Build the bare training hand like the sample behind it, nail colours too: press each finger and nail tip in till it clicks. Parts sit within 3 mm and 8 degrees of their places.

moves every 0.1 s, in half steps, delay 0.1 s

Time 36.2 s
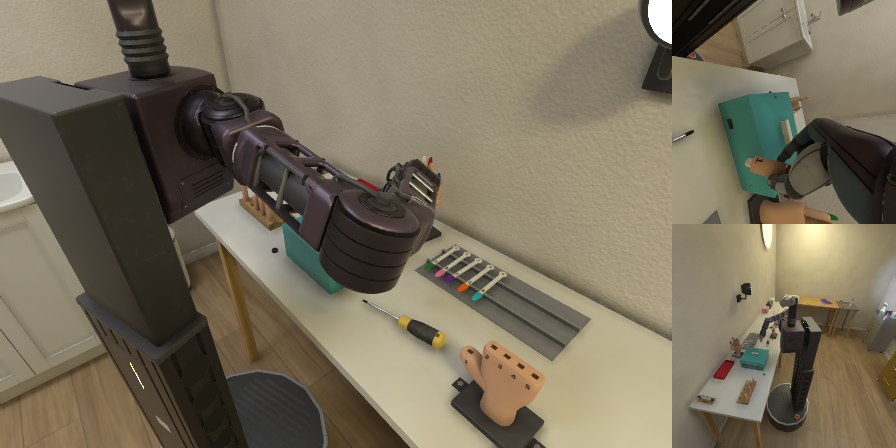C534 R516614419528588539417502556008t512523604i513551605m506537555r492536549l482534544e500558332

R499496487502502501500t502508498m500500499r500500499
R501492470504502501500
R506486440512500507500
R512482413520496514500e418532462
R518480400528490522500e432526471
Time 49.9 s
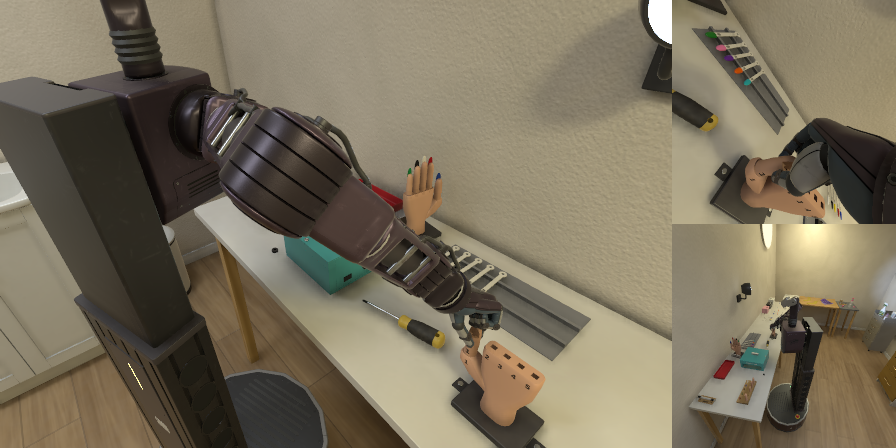C534 R546625355517596477583499556004t510529604i513554604m505537553r491536548l482535543e485534324

hold
R506510502
R505500504
R505498504
R503496503
hold
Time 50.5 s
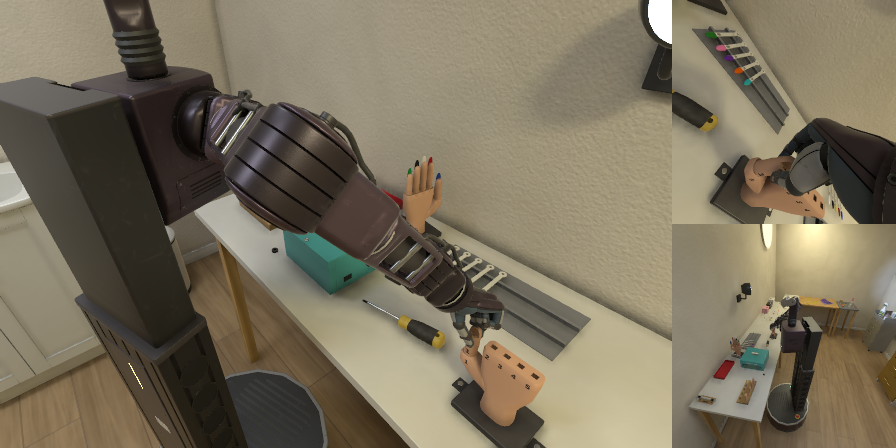C534 R546625355515596477583500556005t511528604i513554604m505538553r491536548l482535543e485532325

hold
Rt505533483i505471485
Rt501512496i501489497
R502494505t500499500i500501500
R502486505t500497500i500503500
R500468506500498500500t500496499i500505500
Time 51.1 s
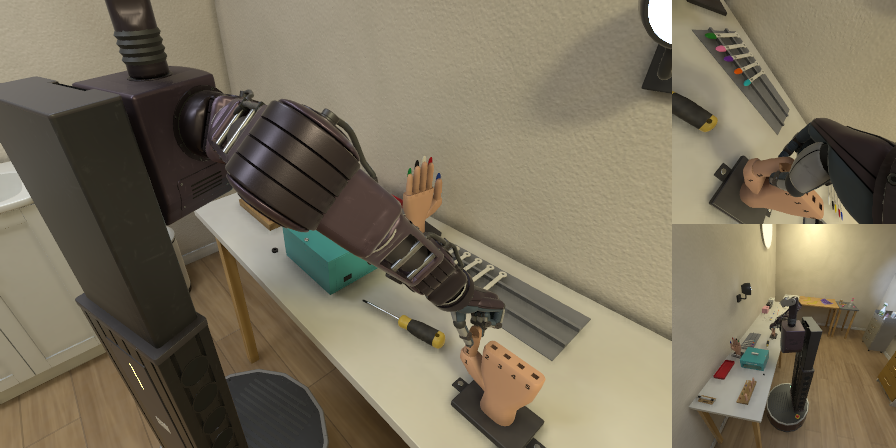C534 R546623355515596477583500556010t511524605i513555604m505538553r491536548l482535543e485531325

R494452515500492500500t501489499i500512501m500499504r500500501l500499501
R483446538502476501500t501489499i499508501m500499506r500498505l500498504
R472452566503458503500t501493500i499504501m500499506l500499504
R463466589503444503500t501499500m500500505r500499503
R459482604504436506500i500499500m500500504r500500502l500500501
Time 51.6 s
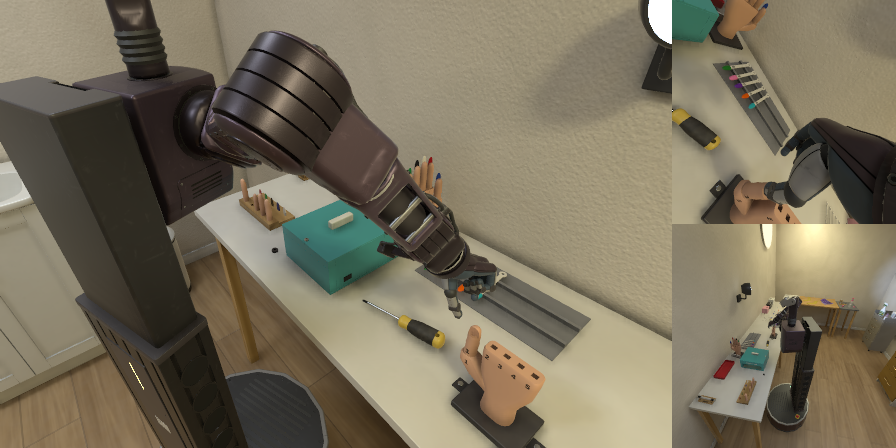C534 R541612368520597483564500576024t512514604i512564605m505536559r491534552l482533547e484519329

R458494608504432506500r500500502l500500501
R457502610504430506500l500500501
R458506608502430505500t500500501r500500502l501500501
R458510608502430507500r500500502l501500501
R458514608500430506500l501500501
